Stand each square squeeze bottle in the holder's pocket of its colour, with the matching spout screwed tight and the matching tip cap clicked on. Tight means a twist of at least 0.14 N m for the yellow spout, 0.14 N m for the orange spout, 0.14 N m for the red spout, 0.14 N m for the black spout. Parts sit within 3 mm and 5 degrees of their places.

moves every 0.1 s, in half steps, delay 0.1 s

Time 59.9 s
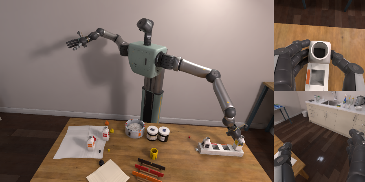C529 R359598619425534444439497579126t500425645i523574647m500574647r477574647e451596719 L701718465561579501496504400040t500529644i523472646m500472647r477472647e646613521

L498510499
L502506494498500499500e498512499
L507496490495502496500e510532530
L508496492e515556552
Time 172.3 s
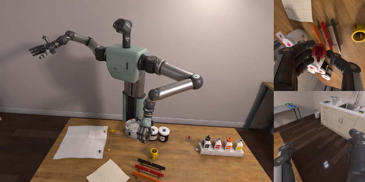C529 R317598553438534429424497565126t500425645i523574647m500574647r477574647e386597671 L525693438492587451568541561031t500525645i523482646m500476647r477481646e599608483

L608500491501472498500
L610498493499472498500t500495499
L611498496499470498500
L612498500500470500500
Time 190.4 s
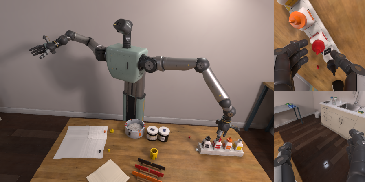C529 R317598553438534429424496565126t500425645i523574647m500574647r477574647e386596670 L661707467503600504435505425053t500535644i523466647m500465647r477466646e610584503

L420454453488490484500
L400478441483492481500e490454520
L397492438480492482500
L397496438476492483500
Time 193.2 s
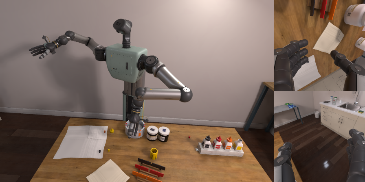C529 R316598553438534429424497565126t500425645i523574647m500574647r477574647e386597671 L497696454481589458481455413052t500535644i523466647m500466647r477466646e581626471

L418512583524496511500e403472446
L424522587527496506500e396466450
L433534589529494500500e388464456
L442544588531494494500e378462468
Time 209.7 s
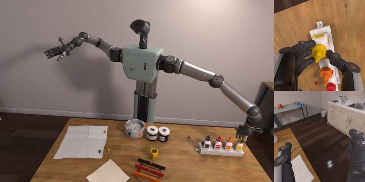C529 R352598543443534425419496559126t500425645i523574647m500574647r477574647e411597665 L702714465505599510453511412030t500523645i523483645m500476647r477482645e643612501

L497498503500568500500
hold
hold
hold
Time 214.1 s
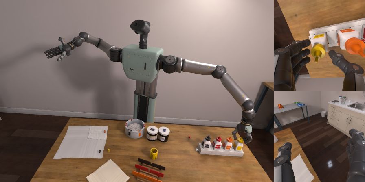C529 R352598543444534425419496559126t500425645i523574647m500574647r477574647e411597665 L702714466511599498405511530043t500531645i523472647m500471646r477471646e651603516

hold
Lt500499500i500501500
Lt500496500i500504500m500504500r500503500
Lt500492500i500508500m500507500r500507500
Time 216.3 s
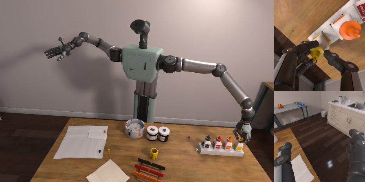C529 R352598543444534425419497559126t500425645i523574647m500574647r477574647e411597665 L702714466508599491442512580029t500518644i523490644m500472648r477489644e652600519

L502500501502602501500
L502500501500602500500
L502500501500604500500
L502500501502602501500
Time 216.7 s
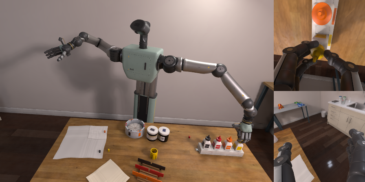C529 R352598543444534425419497559126t500425645i523574647m500574647r477574647e411597665 L702714466499599488516512598029t500518644i523490644m500472647r477489644e651600517

L500502500502602501500
L500502500502602501500
L500502500502598501500
L500502500500592500500
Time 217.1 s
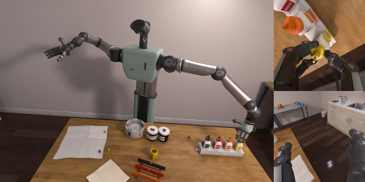C529 R352598543444534425419497559126t500425645i523574647m500574647r477574647e411597665 L703714466491599493580511559029t500518644i523490644m500472647r477489644e649605511

L500502500500590500500e474560459
L498502499502596501500
L497500495502606499500
L497502495501606498500
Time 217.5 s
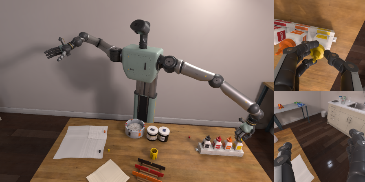C529 R352598543444534425419497559126t500425645i523574647m500574647r477574647e411597665 L703714466488599500599512493029t500518644i523490644m500472647r477489644e643617503

L499502498500604500500
L496502499502604501500
L498500501502596499500
L498502499500578500500
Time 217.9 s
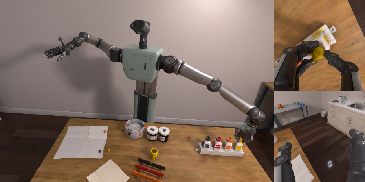C529 R351598543443534425419497559126t500425645i523574647m500574647r477574647e411597665 L703714465491599508564512424029t500518644i523490644m500472647r477489644e640620498

L498502501500562500500e499494496
L498500501500554500500
L498500501500548500500
L499500502500546500500
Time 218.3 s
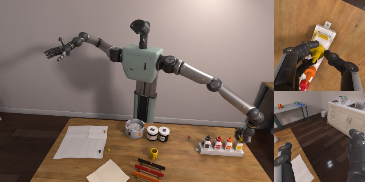C529 R352598543443534425419497559126t500425645i523574647m500574647r477574647e411597665 L702714465497599511519511402029t500518644i523490644m500472647r477489644e639618497

L499500502501544498500t500485495m500523493
L499500504501544498500
L499500504500540500500
L501498502500482500500
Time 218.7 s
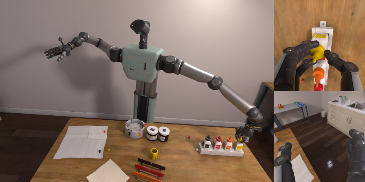C529 R351598542443534425419497559126t500425645i523574647m500574647r477574647e411597665 L702714465501599512485512402029t500519644i523491644m500473647r477490643e641615498

hold
hold
hold
hold
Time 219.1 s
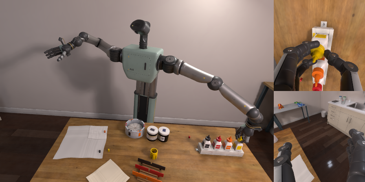C529 R352598542444534425419496559126t500425645i523574647m500574647r477574647e411597665 L703714465500599512492512401029t500518644i523492644m500472648r477489644e640616497

Lt500492497i500499500m500512497r500501500
Lt500499500i500499500m500501500r500501500
Lt500501500m500499500r500499500
Li500499500
Lt500501500i500498500m500500499r500498500
Lt500501500m500499500
Lt500506500i500493501m500496500r500494501
Lt500510499i500482502m500493499r500485501
Lt500512500i500475502m500491499r500478502
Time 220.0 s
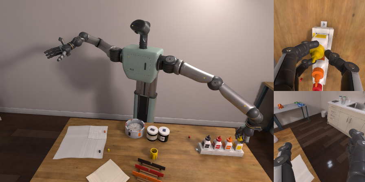C529 R352598542444534425419496559126t500425645i523574647m500574647r477574647e411597665 L703714465500599512492512401035t500522645i523489644m500469648r477486644e640616498

Lt500511500i500479501m500492499r500482501
Li500490501m500496500r500491501
Lm500500499
Lm500502500
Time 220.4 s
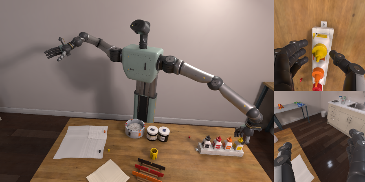C529 R352598542444534425419496559126t500425645i523574647m500574647r477574647e411597665 L703714465500599512492512401056t500533645i523466646m500460647r477466646e640616498

Lm500503500
L498488501m500503500
L498474501m500503500
L499458502m500503500
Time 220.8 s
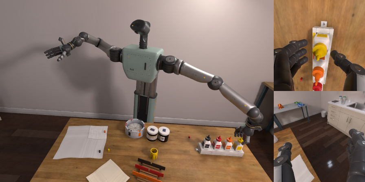C529 R352598542443534425419496559126t500425645i523574647m500574647r477574647e411597665 L702713465500599512492512401055t500535645i523465646m500463646r477466646e640616498

L499448502
L499448502
L499460504
L497476503
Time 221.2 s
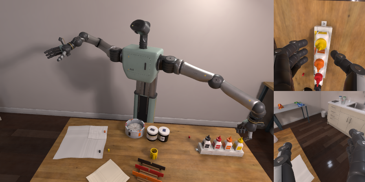C529 R352598543443534425419496559126t500425645i523574647m500574647r477574647e411597665 L703703465500599511492511401053t500535645i523465646m500465646r477466646e640613497

L497490503
hold
L499498502
hold
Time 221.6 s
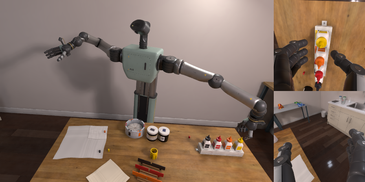C529 R352598542443534425419496559126t500425645i523574647m500574647r477574647e411597665 L703701465500599512492511401052t500535645i523465646m500465646r477466646e640612496

hold
Lt500503501i500497501m500499501r500497501
Lt500512504i500483502m500489503r500483502
Lt500523504i500461500m500475503r500461500
Lt500533500i500446488m500467499r500446488
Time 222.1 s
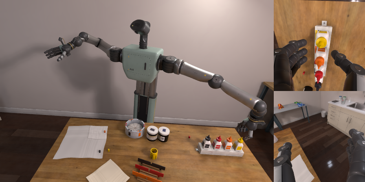C529 R352598542444534425419496559126t500425645i523574647m500574647r477574647e411597665 L703701465500599512492512401059t500539646i523460648m500462648r477461648e640612496

Lt500530497i500452482m500472497r500452482
Li500471484r500471484
Li500486489r500486490
Lr500494495
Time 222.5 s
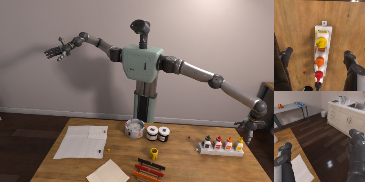C529 R352598542443534425419496559126t500425645i523574647m500574647r477574647e411597665 L703701465500599512492512401126t500571647i523402634m500428647r477403634e640612496

Li500496496
L492504506t500498500i500496496m500503500
L481502501497504495500t500494500m500507500
L477494494494506490500t500491500m500509500
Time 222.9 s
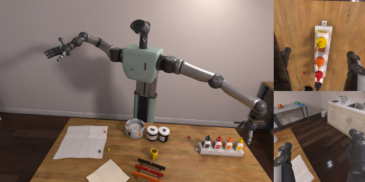C529 R352598542444534425419496559126t500425645i523574647m500574647r477574647e411597665 L702701465500599512492512401127t500575645i523402633m500427647r477397629e641611497

L476488489493508488500t500490499m500510499
L476490491493508488500t500491499m500510499
L466494486493510488500t500492499m500510499e524488563
L446494479490514485500t500493500m500510500
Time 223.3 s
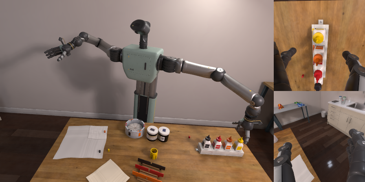C529 R352598543443534425419497559126t500425645i523574647m500574647r477574647e411597665 L697700463509599507488508401106t500563645i523402633m500440647r477397629e650606514

L429490472489518480500t500494500m500511500
L414488465485522479500t500493500m500511501
L401490462484524477500t500492499m500512500
L391490459482526474500t500492500m500512500e506504523
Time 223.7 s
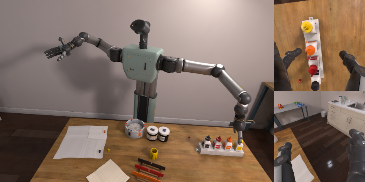C529 R352598543443534425419496559126t500425645i523574647m500574647r477574647e411597665 L683698456524597496475502403086t500556645i523402633m500453647r477397629e654604527

L385490457482526476500t500491500m500512500
L387492458483526481500t500491500m500511500
L387492460486528484500t500491500m500511500
L389492465491528489500t500491500m500510500
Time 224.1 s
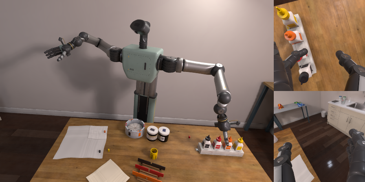C529 R352598543443534425419497559126t500425645i523574647m500574647r477574647e411597665 L659696447538589477457495410063t500547645i523402633m500467647r477397629e654604527

L389494467496530493500t500491500m500505500
L388496471500532494500t500490500m500504500
L386496476504534495500t500489500
L387496481503532497500t500488500
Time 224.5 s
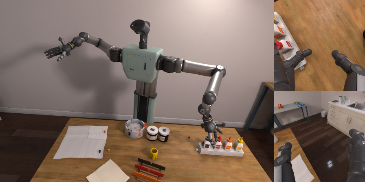C529 R351598543443534425419497559126t500425645i523574647m500574647r477574647e411597665 L634695439538585464437496422044t500537645i523402633m500475647r477397629e651604516

L385498486502530499500t500496499i500496497m500508498r500501501
L384500492502530499500t500499500i500496496m500501500r500501500
L383500496502532499500t500498500m500499500
L386498499501530498500t500496499i500498498m500502499e453502431
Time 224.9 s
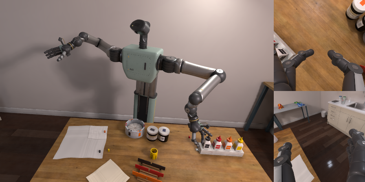C529 R351598543443534425419497559126t500425645i523574647m500574647r477574647e411597665 L608694436531585458420499440031t500529645i523400631m500480646r477398630e644606502

L385498503501530498500t500490498i500503503m500512496r500500499
L384498507500530500500t500498500i500499499m500498501r500496496
L384500513500530500500t500500501i500499499e435498434
L384498515500530500500m500492502e424482429
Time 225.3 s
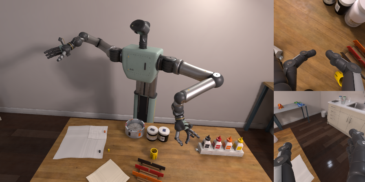C529 R351598542444534425419497559126t500425645i523574647m500574647r477574647e411597665 L582694436521585452409500460021t500523644i523399630m500485644r477403634e633607487

L385498518500530500500i500496497e411464425
Re500498500 L388498522501528498500e399452432
L389496527501530498500i500498498e398466440
L389500531500530500500e396472450
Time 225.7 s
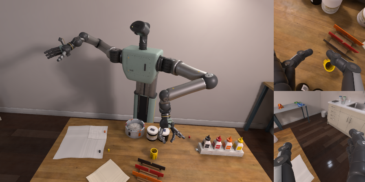C529 R351598542444534425419497559126t500425645i523574647m500574647r477574647e411598665 L557694440511585449402501481031t500525645i523398630m500477646r477402633e613600471

L392502536500530500500e395476460
L392496536498530499500e398484469
L391498542500530500500e389486475
L394500545500530500500e390480484
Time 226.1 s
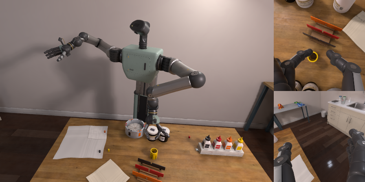C529 R351598543444534425419497559126t500425645i523574647m500574647r477574647e411597665 L532694447500585447400503504031t500525645i523397629m500477646r477402633e589595462

L395500547500532500500e396488492
L400504551500532500500e409500497
L404510554500534500500
L406520561499536498500
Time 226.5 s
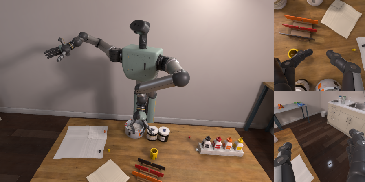C529 R351598543444534425419497559126t500425645i523574647m500574647r477574647e411597665 L508695457488585448404503527031t500525645i523397629m500477646r477402633e566593460

L411530564499536498500
L416536564500532500500
L420544565500530500500
L425550568500528500500e436560521
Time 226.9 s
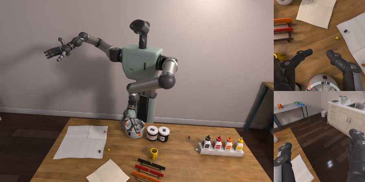C529 R351598543443534425419497559126t500425645i523574647m500574647r477574647e411597665 L487701471477585452414505551031t500525645i523397629m500477646r477402633e547599462

L429554567500526500500e439560526
L429556567499526502500
L431558568498528501500
L433560568498528501500
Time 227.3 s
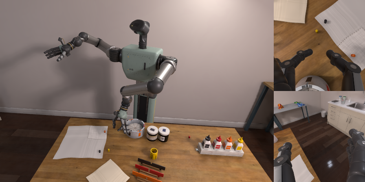C529 R351598543444534425419497559126t500425645i523574647m500574647r477574647e411597665 L470714486468585458427506568031t500525645i523397629m500477646r477402633e532612468

L431560568499528502500
L434560566499530504500
L437558563498528506500e472554534
L448552552498524506500e495564524
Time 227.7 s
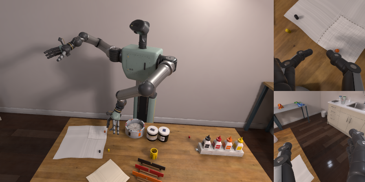C529 R351598543444534425419497559126t500425645i523574647m500574647r477574647e411597665 L454727501459584464443507582031t500525645i523397629m500477646r477402633e520621476

L467544536498520506500e504550516
L484528520499514504500e504528509
L496510507e504510501
L502502501501502502500
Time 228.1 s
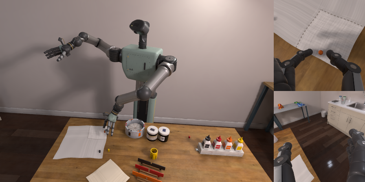C529 R351598543444534425419497559126t500425645i523574647m500574647r477574647e411597665 L445737510451582470456507590031t500525645i523397629m500477646r477402633e519632481

hold
hold
hold
hold
hold
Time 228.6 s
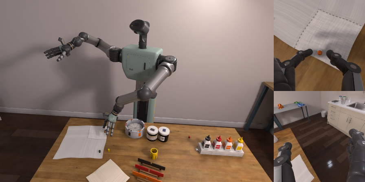C529 R351598543444534425419497559126t500425645i523574647m500574647r477574647e411597665 L445738510450582471457506590031t500525645i523397629m500477646r477402633e520632480

L504498499
hold
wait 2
L501512502e507520504
L499526502498500499500e512536508
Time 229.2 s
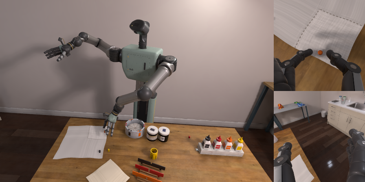C529 R351598543444534425419497559126t500425645i523574647m500574647r477574647e411597665 L445738510450582471457506590031t500525645i523397629m500477646r477402633e520632480

L501530502e506530510
L501524502e497516510
L501514502
hold
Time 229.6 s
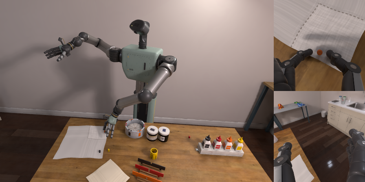C529 R351598543444534425419497559126t500425645i523574647m500574647r477574647e411597665 L445744510451582470457507590031t500525645i523397629m500477646r477402633e521638482

hold
hold
Lt500496500m500503500
Lt500494500m500505500
hold
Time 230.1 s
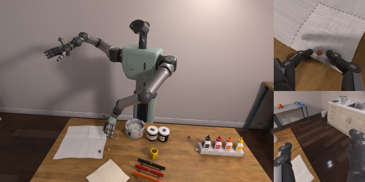C529 R351598543444534425419497559126t500425645i523574647m500574647r477574647e411597665 L445744510451582470457507590028t500524645i523397629m500478646r477402633e521638482

Lt500494500m500505500
Lt500494500m500505500
Lt500494500m500505500
Lt500494500m500505500
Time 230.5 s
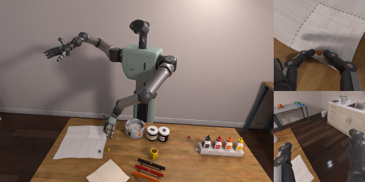C529 R351598543444534425419497559126t500425645i523574647m500574647r477574647e411597665 L445744510451582470457507590015t500517645i523397629m500484647r477402633e521638482

Lt500494500m500505500
Lt500496498m500506497
Lt500487494i500505504m500521490r500498498
Lt500479488i500506505m500532481r500501501
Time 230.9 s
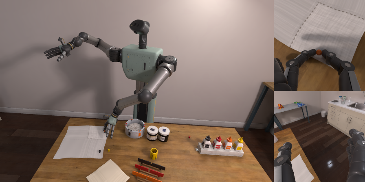C529 R351598543444534425419497559126t500425645i523574647m500574647r477574647e411597665 L445744510451582470457507590010t500514645i523398629m500487647r477402633e521638482

Lt500477487i500506505m500535479r500504503
Lt500477487i500506505m500535479r500505503
Lt500478488i500506505r500505503
Li500507505r500507504
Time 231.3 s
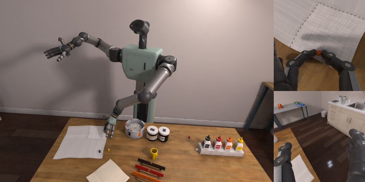C529 R351598543444534425419497559126t500425645i523574647m500574647r477574647e411597665 L445744510451582470457507590007t500511644i523405635m500487646r477408638e521638482

Li500507504r500507504
Li500505503r500507504
Li500506503r500507504
Li500507504r500507503
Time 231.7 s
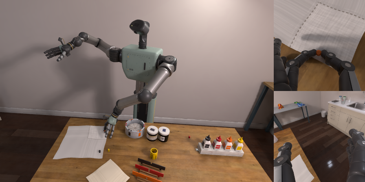C529 R351598543444534425419497559126t500425645i523574647m500574647r477574647e411597665 L445744510451582470457507590007t500511644i523413640m500487646r477416642e521638482

L505486497
L508464494500498500500i500505502r500503502
L524446480500492500500
L546438461500482500500
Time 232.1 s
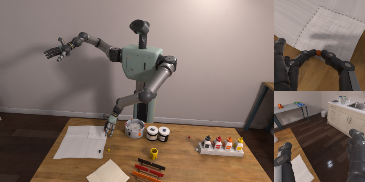C529 R351598543444534425419497559126t500425645i523574647m500574647r477574647e411597665 L446739509451582470456507589007t500511644i523420644m500487646r477421645e522636481

L562438449500476500500i500502501m500536478r500501500
L568438444500474500500
L568438442500472500500
L566440442500472500500
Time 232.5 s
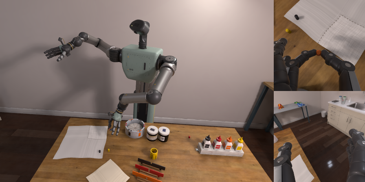C529 R351598543444534425419497559126t500425645i523574647m500574647r477574647e411597665 L459725497457582462441506580007t500511644i523422645m500487646r477422645e535633472

L568440442498474499500
L568440442498476499500e535470479
L571444441500476500500e522432475
L575446440500474500500e509402476
